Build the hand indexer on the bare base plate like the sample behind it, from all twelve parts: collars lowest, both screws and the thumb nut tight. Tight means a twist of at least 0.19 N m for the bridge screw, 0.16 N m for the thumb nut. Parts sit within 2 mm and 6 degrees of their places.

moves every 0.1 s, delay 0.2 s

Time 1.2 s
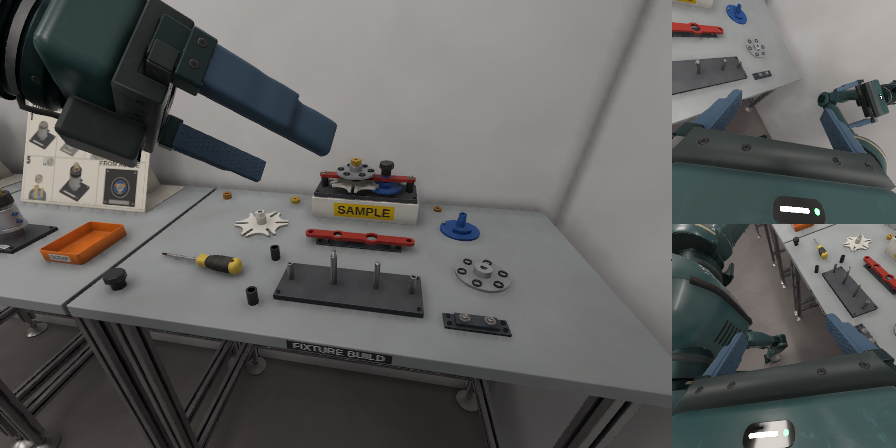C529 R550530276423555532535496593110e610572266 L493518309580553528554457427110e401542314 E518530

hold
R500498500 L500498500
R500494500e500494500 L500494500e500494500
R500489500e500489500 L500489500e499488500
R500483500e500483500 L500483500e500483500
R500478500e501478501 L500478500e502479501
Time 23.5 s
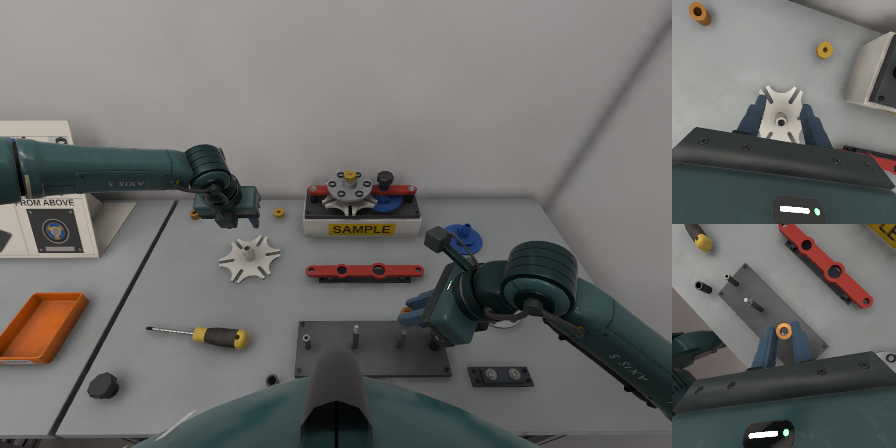C545 R530613313457585529555500584021e612592256 L450622371498593536600500505048e403539304 E500546

L450503531501488500500
L450503530501488500500
L451506529501487500500
L456510527501488501500
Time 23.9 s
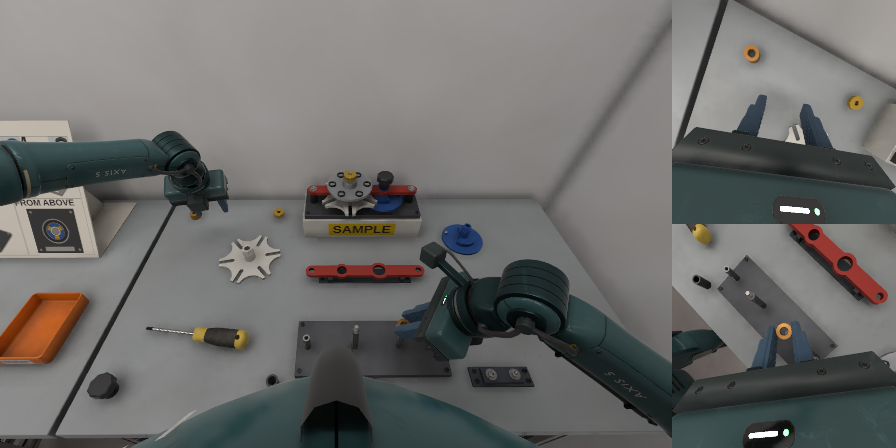C545 R529617311456585528555500584021e612593253 L429624385492593536597500522048e402543304 E500546

L472517517
L487519508
L496514503
L499507502
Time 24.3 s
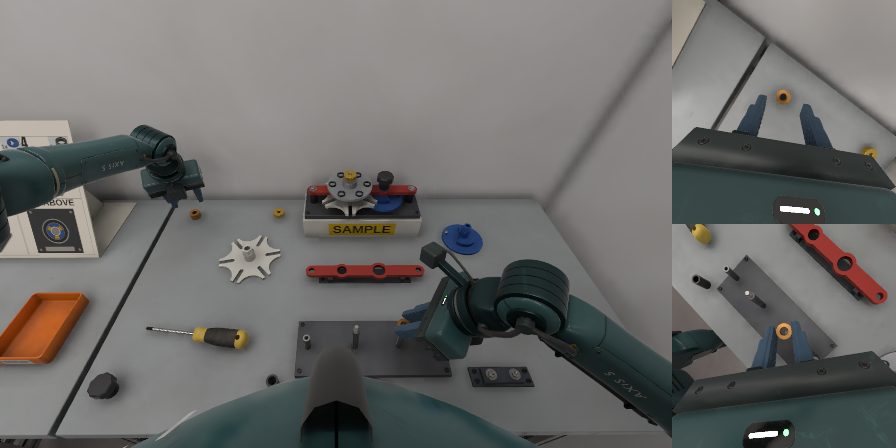C545 R529617311456585528555500584021e612593253 L412628395486593534593500537048e409550307 E500546

hold
L501501500500500500500
hold
hold
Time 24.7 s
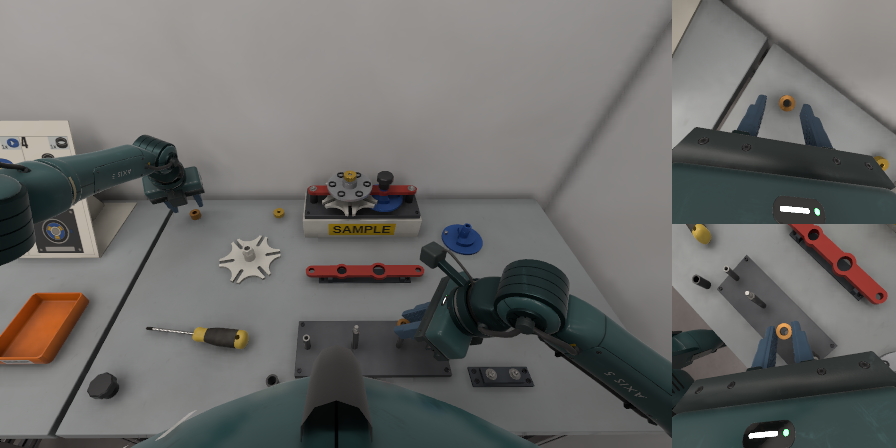C545 R529617311456585528555500584021e612593253 L411632396486593535593500537048e412553307 E500546

hold
R501507500
R502513500
R502514499
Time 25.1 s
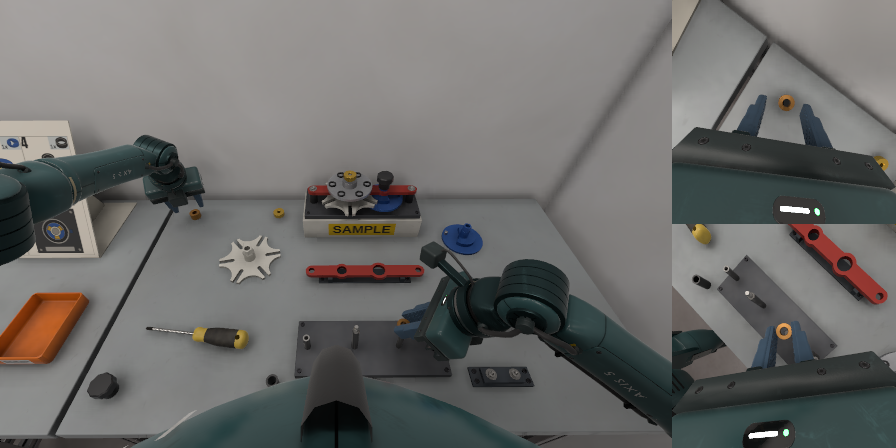C545 R529617311456585529555500584021e612593253 L411632396486593535593500537048e412553307 E500546

R501510499
hold
R500503500
R500501500
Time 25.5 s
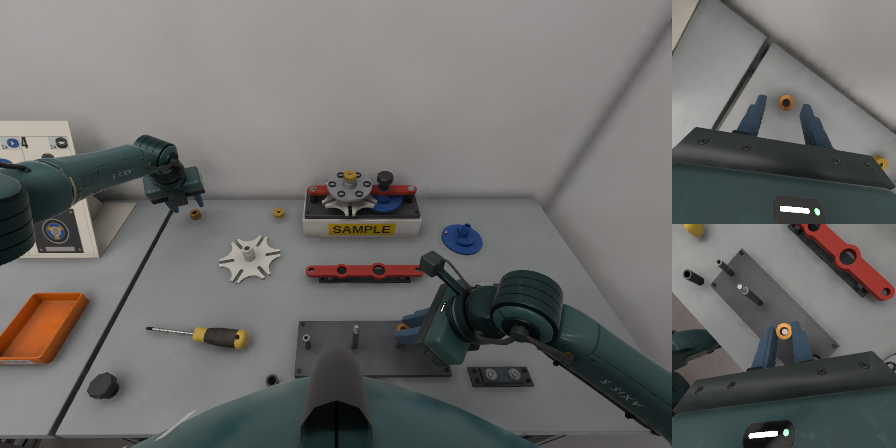C545 R530622311456585529555500584021e612593251 L411632396486593535593500537048e412553308 E500546

hold
R500501500
R500508500
R500517500
R500523500
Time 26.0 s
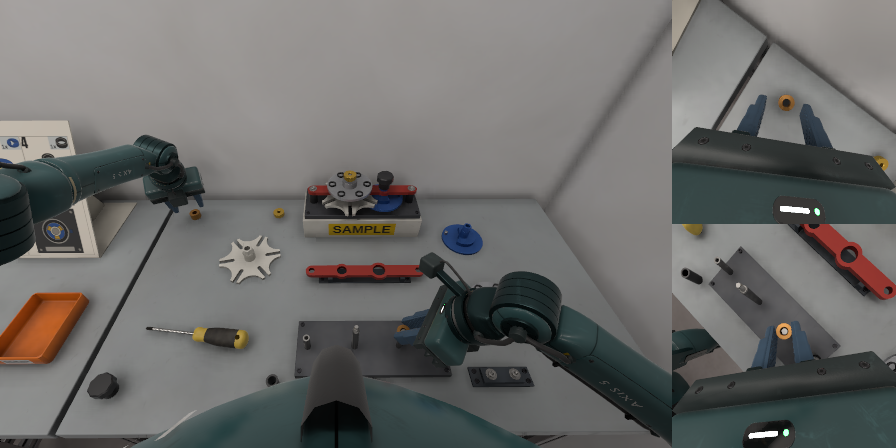C545 R530623311456585528555500584021e613593251 L411632396486593535593500537048e412553307 E500546

R500524500
R500521500
R500517500
R500512500
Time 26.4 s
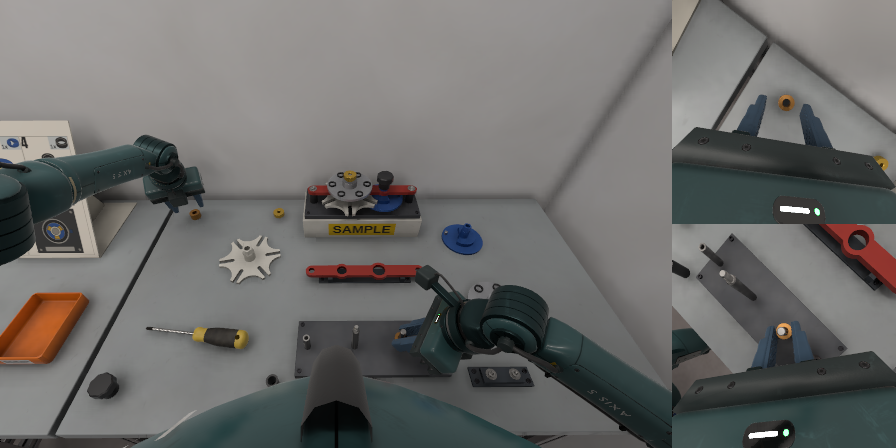C545 R530631311456585528555500584021e612595248 L411632396486593535593500537048e412553307 E500546

R500508500
hold
hold
hold
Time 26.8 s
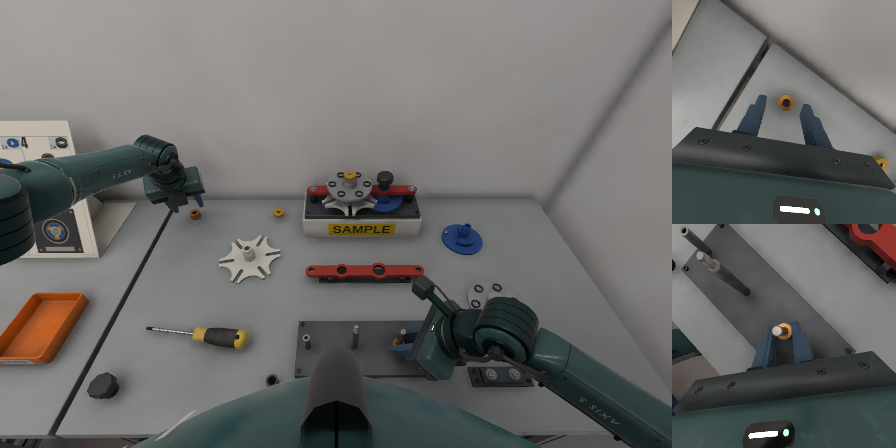C545 R530636312456585529555500584021e611595246 L411632396486593535593500537048e412553308 E500546

R500501500499500499511 L502507503
L503514505
R500500500 L503518504
R501499501500500500500 L501516502
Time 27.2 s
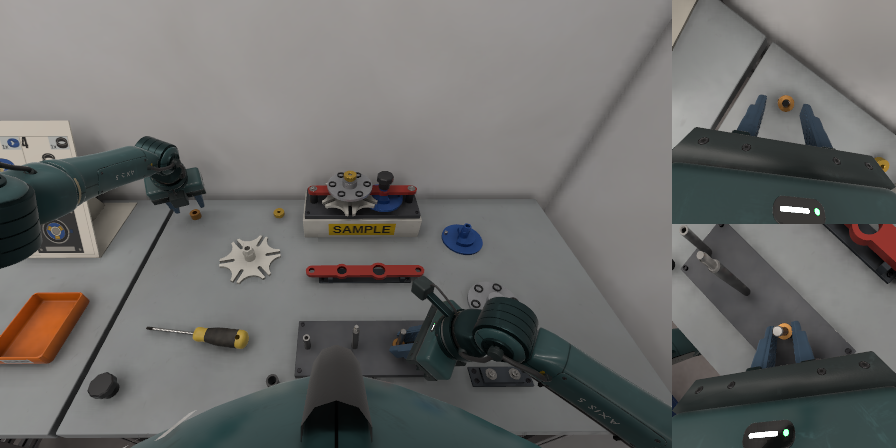C545 R530636311457586528555500584026e611595247 L412634397486593535593500537048e413554308 E500546

R500491501 L500512501
R500480500 L500508500500500500460
R500468500 L500504500500500500460
R500461501 L500501500500499500460
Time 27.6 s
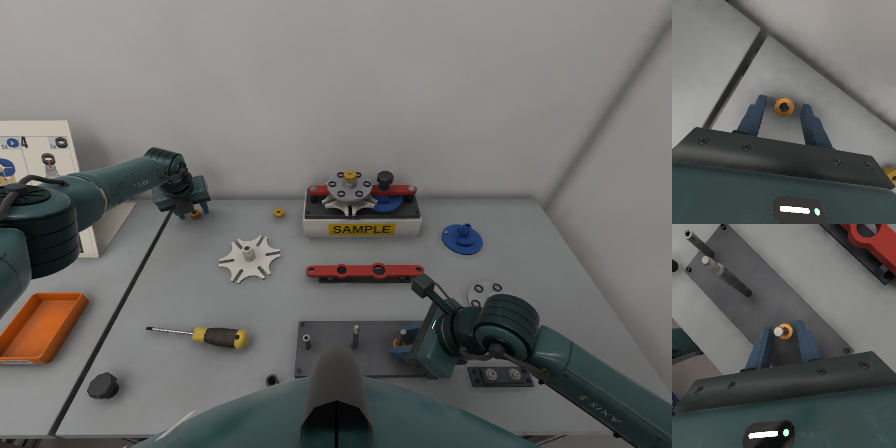C545 R530634311457586528555500584032e611595247 L412640398486593535593500537047e419560309 E500546

R500465501 L500500500500500500467
R500475500 L500500500500500500500
R500487500
hold
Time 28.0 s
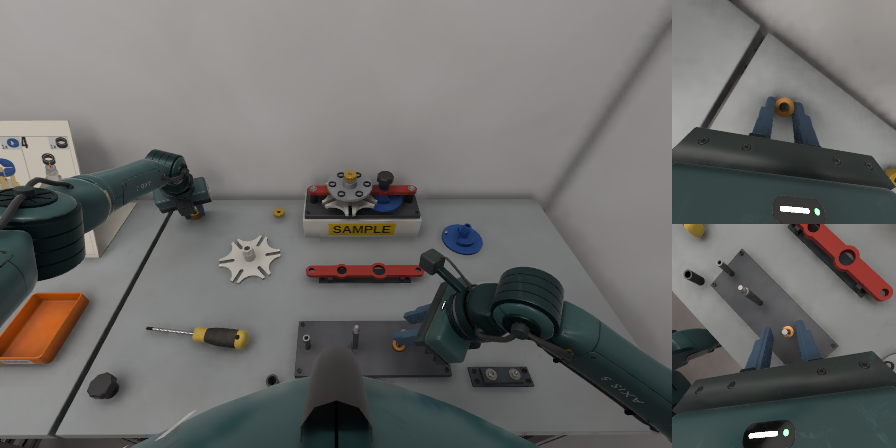C545 R530620311457586528555500584032e612593252 L412640398486593534593500537024e421561309 E500546

hold
hold
R511498507499506500510 L502487499
R523496514498513499500 L505475497500501500500
R534495521497519499500 L513471489500504500500
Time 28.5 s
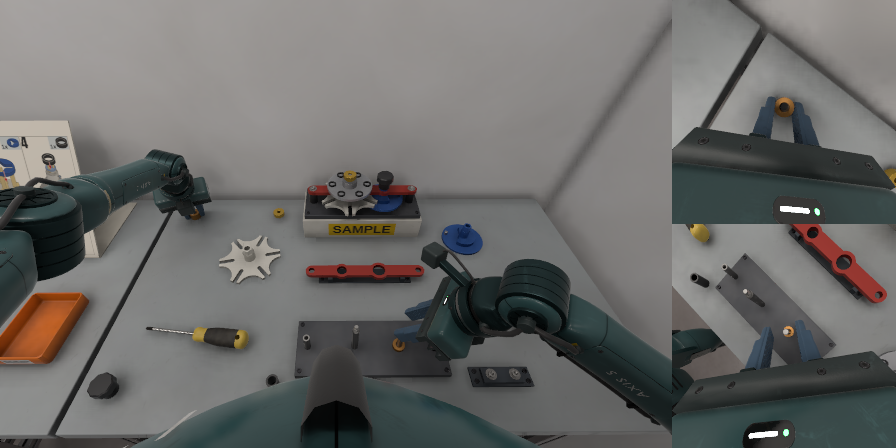C545 R530617311457586528555500584032e613593253 L412640398486593534593500537024e421561309 E500546

R540495524497522499500 L524477479500508500500e465469489
R545494527497525498500 L533483471500512500500e468469487
R548493528496527498500 L540487466500514499500
R549492529496528498500e503495503 L543491463499514499500
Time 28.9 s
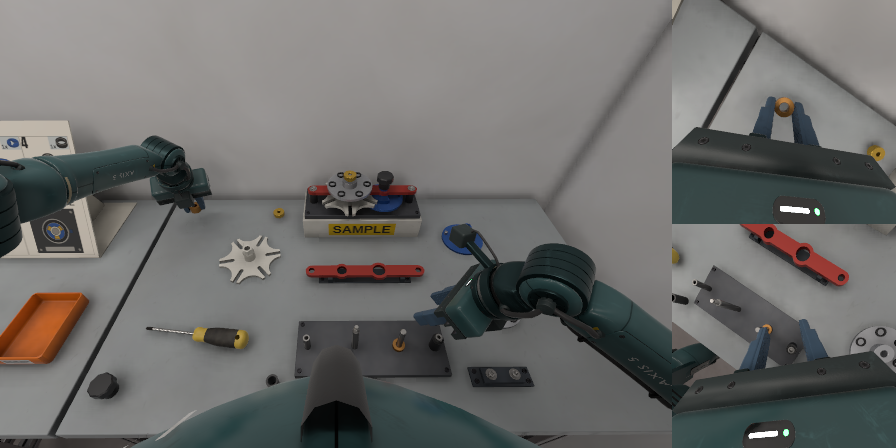C545 R543616319465587534573503568042e616589252 L418630393488593536595500532024e408550306 E500546

R550492529496528498500 L544492463499514500500
R550493529496528498500 L545491463499515500500
R551493528496528497500 L544491463499515500500
R551492528496528497500 L545491462500515500500
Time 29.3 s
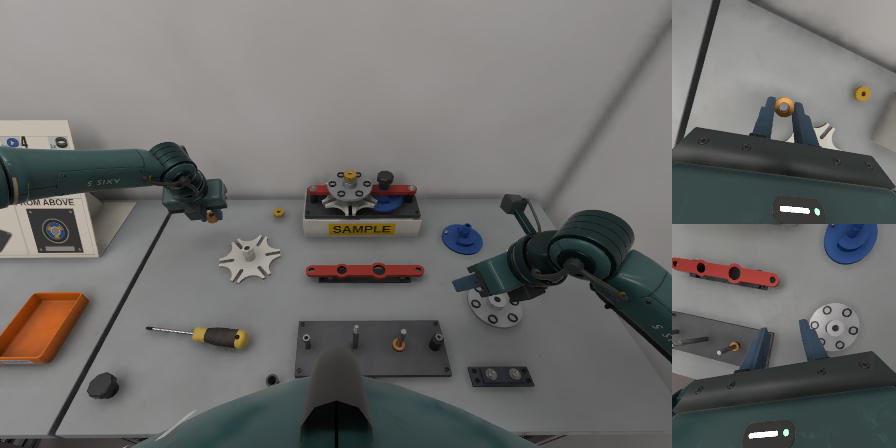C545 R563612331481590540594504534042e619586253 L434625378495593537599500513024e399541302 E500546

R551492528496528498500 L545491462500515500500
R547494526496528498500 L544491463499515500500
R544497523496528498500 L544491463499515500500e507491505
R532506517497520498500 L545491463500514500500
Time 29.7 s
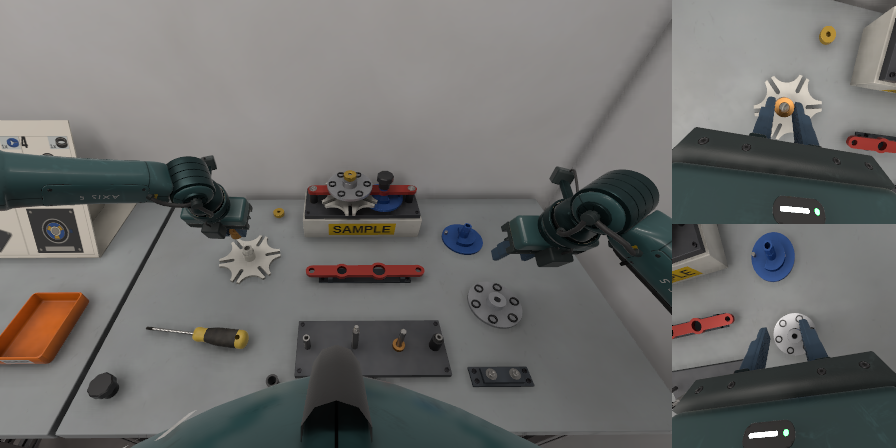C545 R584609342499593537600503495042e618584259 L452621362503593538600500491024e397538300 E500546

R520516510 L545491462500514500500
R508517504500502499500 L545491461500515500500
L544491462499515499500
R500502500 L544491462499514499500e522494513
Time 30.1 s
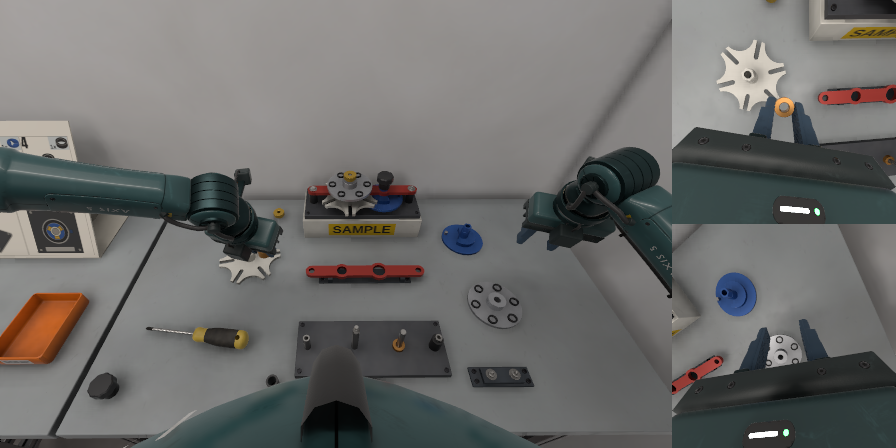C545 R598612349511594531594500467042e617584264 L470618346510593536596501471024e400535302 E500546

Re498503499 L544491461500514500500
R500500500 L544490461500515500500
L544491461499515500500
L543492462499515500500
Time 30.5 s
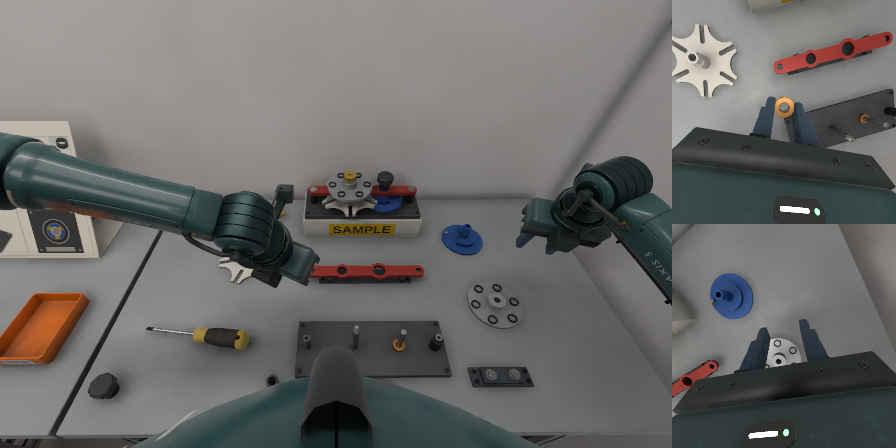C545 R599614350511594532594500467042e616584263 L488614330518593533588500452024e409533307 E500546

L543494462500516500500e537498513
L533502471500512500500
L519512483
L508515493
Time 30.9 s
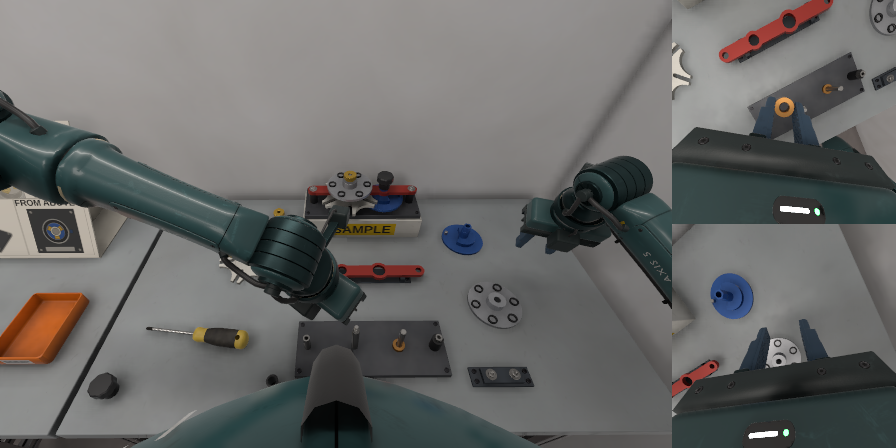C545 R599614350511594532594500467042e616585264 L506610314525593528575500433024e423533313 E500546

L503510498
hold
L500501500
hold
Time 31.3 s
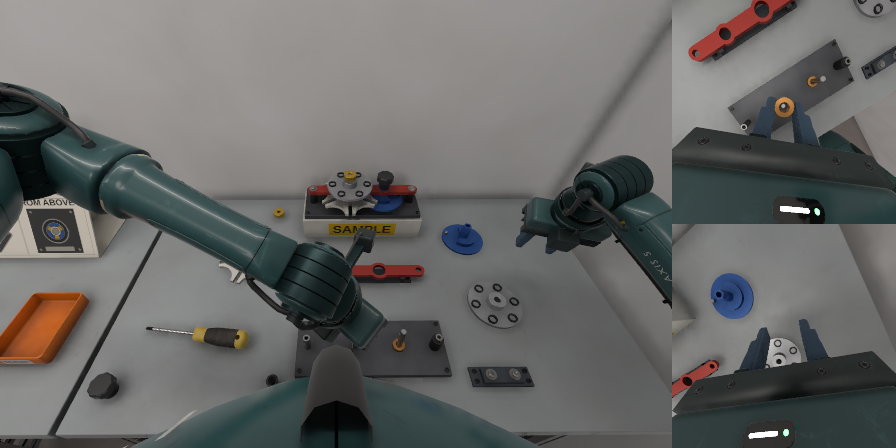C545 R599614350511594532594500467042e616585264 L511615309526593526571500430024e430537315 E500546

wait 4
L499506499
L499511498
L499514498
L500512499
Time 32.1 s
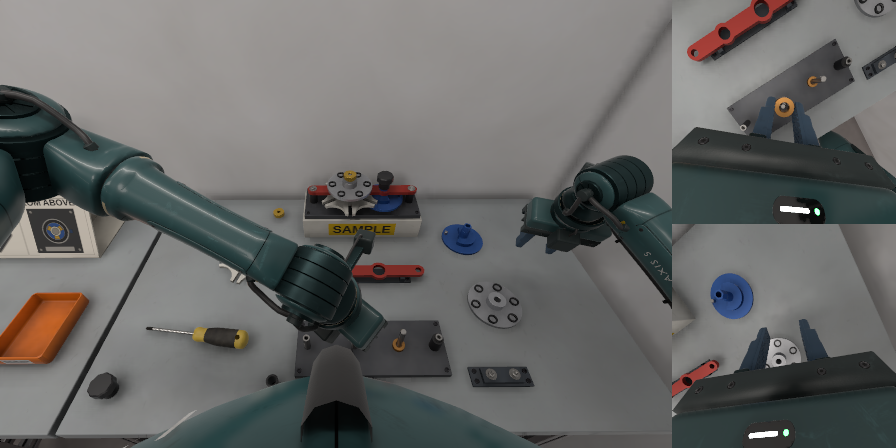C545 R599614350511594532594500467042e616585264 L511616309526593527572500430024e429537315 E500546

L500510500
L500507500
L500505500500501500500
hold
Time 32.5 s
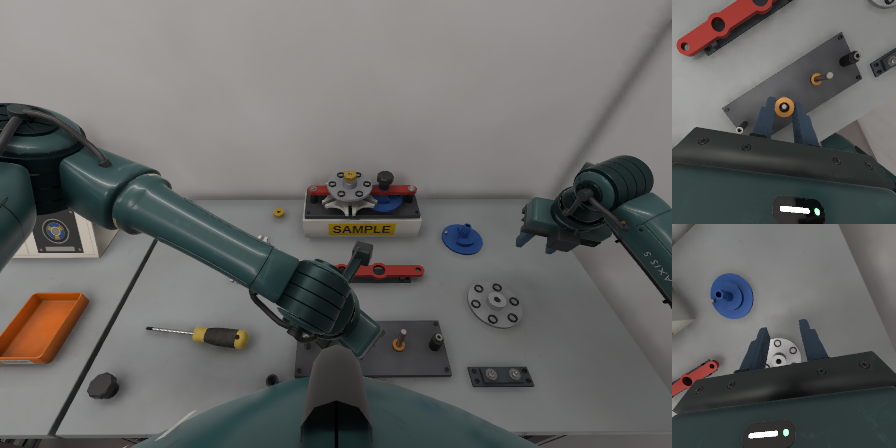C545 R599614350511594532594500467042e616585264 L511621308526593527572500430024e430541315 E500546

hold
hold
L500508500e503504500
L499518500e504509500
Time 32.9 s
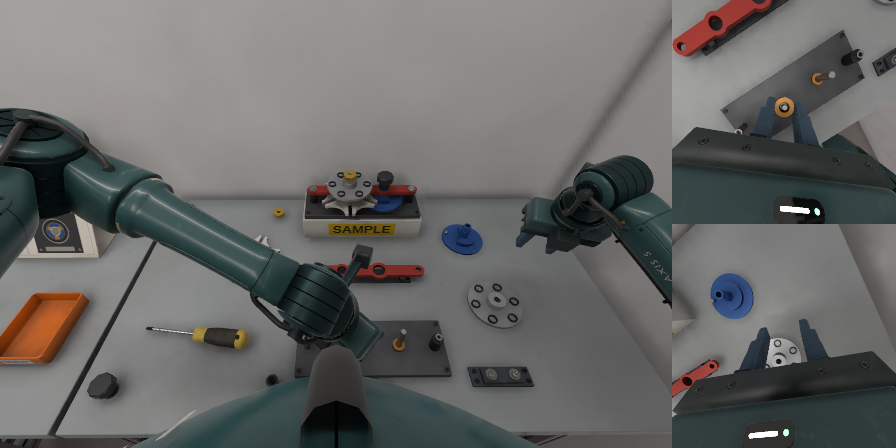C545 R599614350511594532594500467042e616585264 L511622308526593526571500430024e430542315 E500546

L499525499
L499526499
L499523499
L499519499
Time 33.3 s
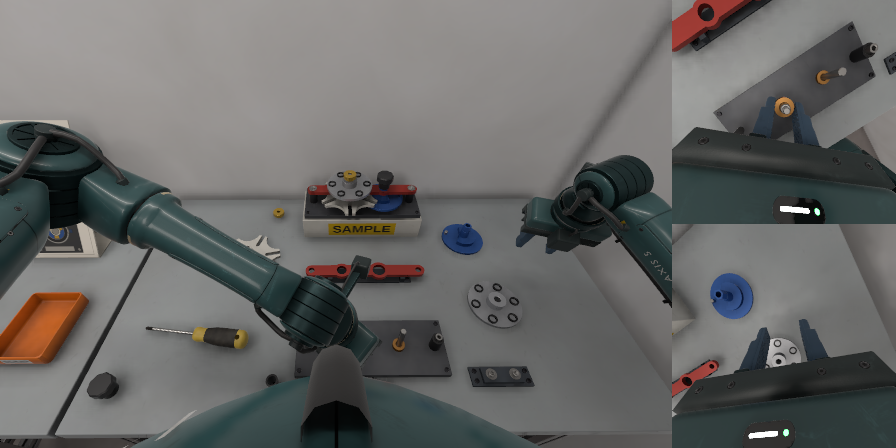C545 R599613350511594532594500467042e616585264 L511629308526593526571500430024e431546315 E500546

L499513499
L499509499
hold
hold
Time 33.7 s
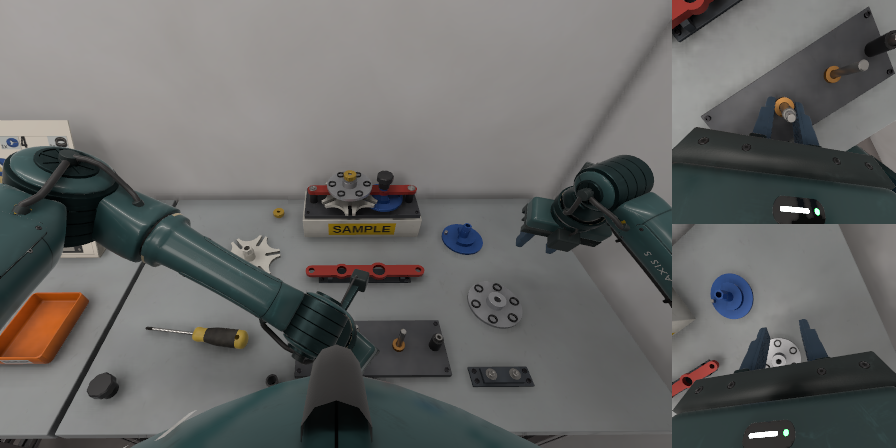C545 R599613350511594532594500467042e616585264 L511636308527593527571500430024e432552314 E500546

hold
L499502499500500501511
L499501499
L500499500500500500500
L500496500
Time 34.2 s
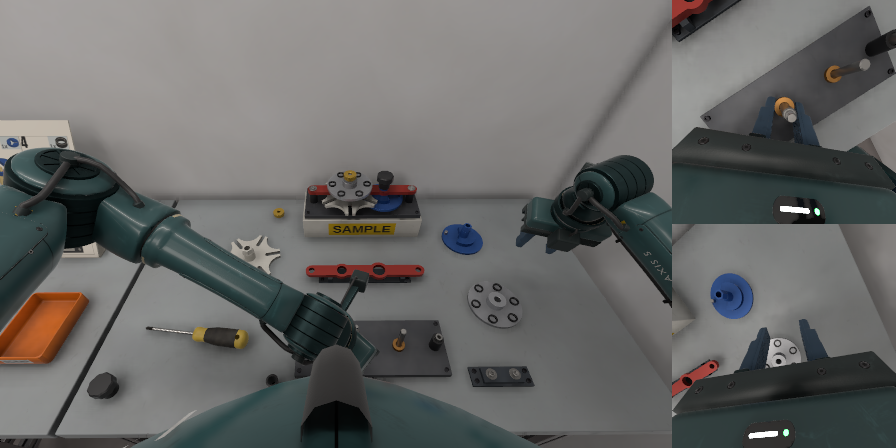C545 R599613350511594532594500467042e616585264 L511637308526593527571500430029e432552314 E500546

L500486500e500487502
L501473501e499478503
L501458501e496468503
L500450500
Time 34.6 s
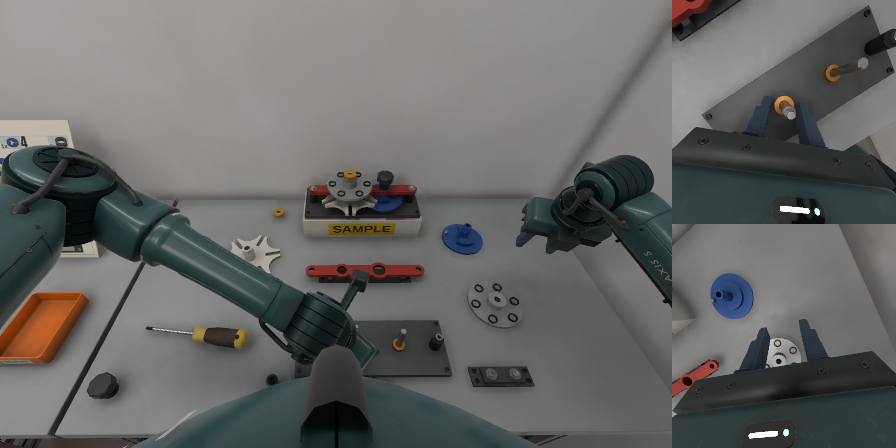C545 R599613350511594532594500467042e616585264 L511634308526593527571500430035e432550314 E500546

L500454500
L501465500
L501481500
L500494500
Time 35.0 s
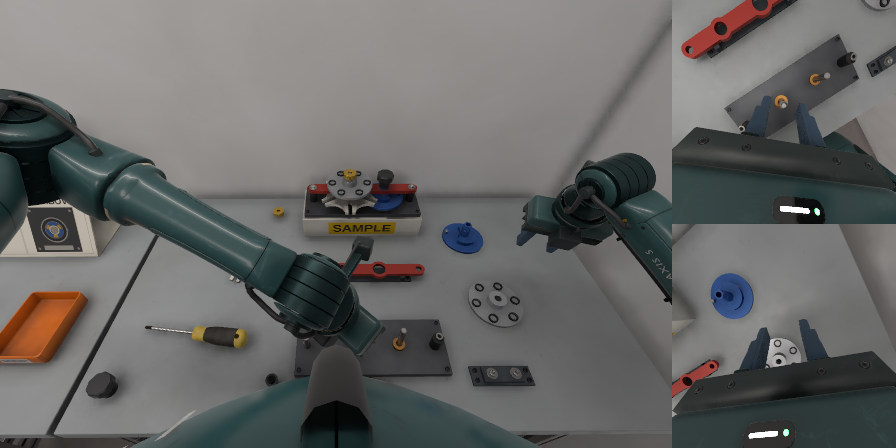C545 R599613350511594532594500467042e616584264 L511615308526593527571500430035e429537315 E500546

hold
hold
B496500501
B486500502
B477500503
